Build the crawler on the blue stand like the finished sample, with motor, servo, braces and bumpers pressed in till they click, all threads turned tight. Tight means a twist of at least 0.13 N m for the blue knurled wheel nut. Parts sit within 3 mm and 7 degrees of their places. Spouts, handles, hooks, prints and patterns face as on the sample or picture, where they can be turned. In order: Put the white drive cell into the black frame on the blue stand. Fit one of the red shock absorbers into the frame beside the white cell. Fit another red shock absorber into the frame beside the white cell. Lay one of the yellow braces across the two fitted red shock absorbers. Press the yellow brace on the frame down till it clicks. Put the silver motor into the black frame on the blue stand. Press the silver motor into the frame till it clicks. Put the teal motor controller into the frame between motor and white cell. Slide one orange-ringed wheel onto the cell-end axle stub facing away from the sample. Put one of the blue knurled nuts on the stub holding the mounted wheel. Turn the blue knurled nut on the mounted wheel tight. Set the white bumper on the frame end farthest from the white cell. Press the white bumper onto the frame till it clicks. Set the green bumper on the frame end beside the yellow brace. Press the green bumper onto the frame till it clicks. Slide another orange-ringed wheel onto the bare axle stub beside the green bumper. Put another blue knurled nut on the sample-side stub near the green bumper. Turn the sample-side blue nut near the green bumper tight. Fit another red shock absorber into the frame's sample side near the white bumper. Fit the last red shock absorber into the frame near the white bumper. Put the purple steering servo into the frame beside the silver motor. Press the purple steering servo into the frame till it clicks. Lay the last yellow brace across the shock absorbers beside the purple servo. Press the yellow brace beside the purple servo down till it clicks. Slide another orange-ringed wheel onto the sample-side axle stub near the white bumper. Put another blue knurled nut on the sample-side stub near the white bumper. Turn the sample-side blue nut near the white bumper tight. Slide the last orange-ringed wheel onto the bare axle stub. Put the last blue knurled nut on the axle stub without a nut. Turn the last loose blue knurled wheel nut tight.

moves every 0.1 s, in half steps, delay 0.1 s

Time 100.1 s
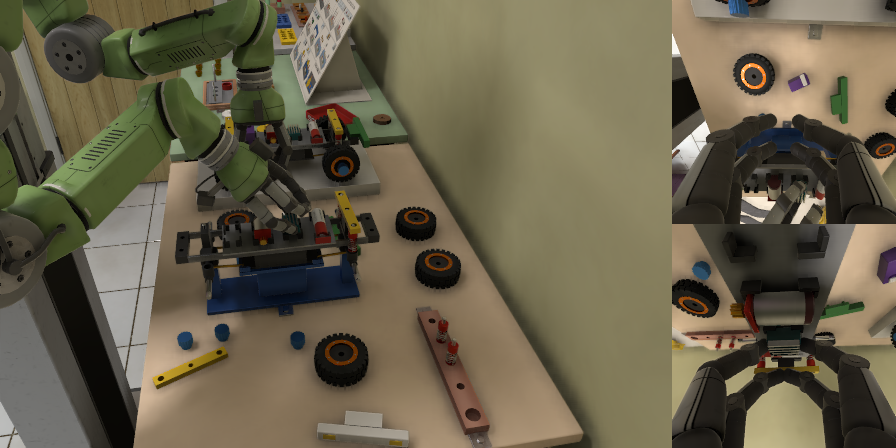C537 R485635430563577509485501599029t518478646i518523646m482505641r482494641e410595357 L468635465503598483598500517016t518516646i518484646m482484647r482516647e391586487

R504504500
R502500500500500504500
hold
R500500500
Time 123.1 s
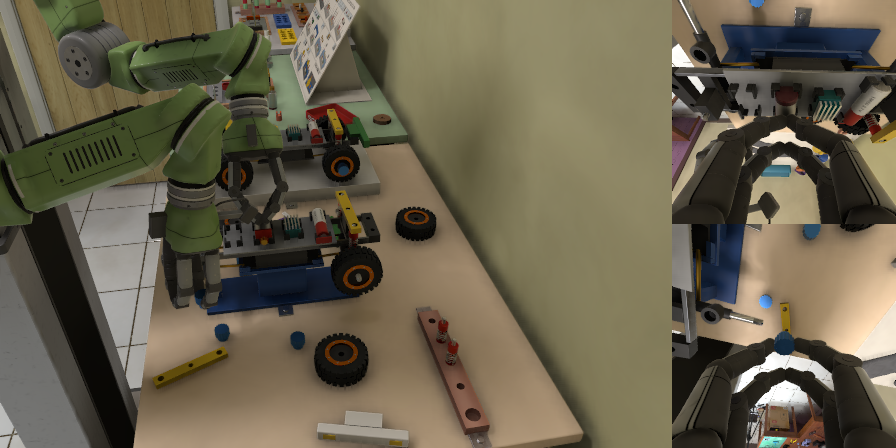C537 R453638389489598483557492418016t519485646i518517646m482506643r482496643e389587373 L471632425511582444598499518000t518508647i518496644m482495647r482507647e396590490

R585444497494440497500
R594462508498442502500
R599476517501442506500
R602490525507444509500e585498538 Le498506502
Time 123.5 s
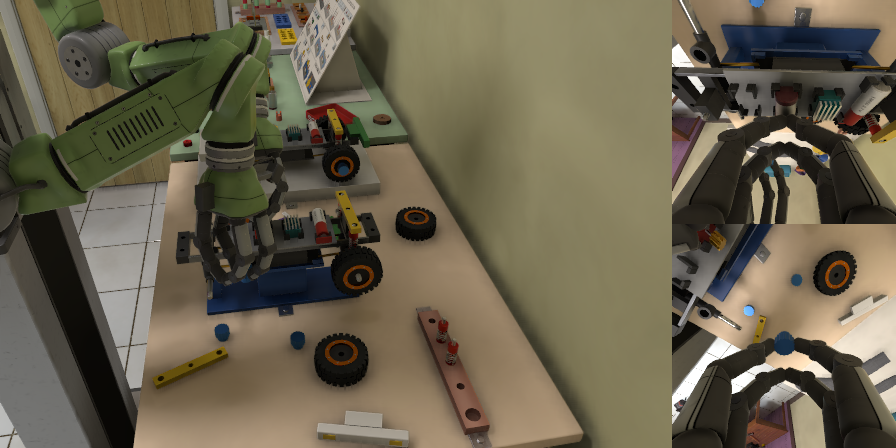C537 R472629390496598478586492450016t519485646i518517646m482506643r482496643e405589379 L471632425511582444598499518000t518508647i518496644m482495647r482507647e396590490

R604500531515448511500
R601510533527454512500
R599516535537460515500
R594520532547466516500
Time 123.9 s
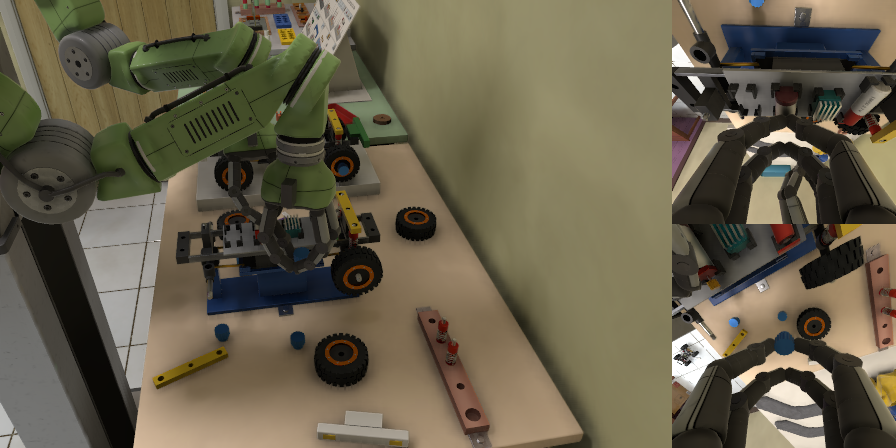C537 R492631397491599494598508483016t519485646i518517646m482506643r482496643e426589387 L471632425511582444598499518000t518508647i518496644m482495647r482507647e396591490

R592520530555470515500
R586522528561478511500
R582524527565484510500
R578526525570488508500
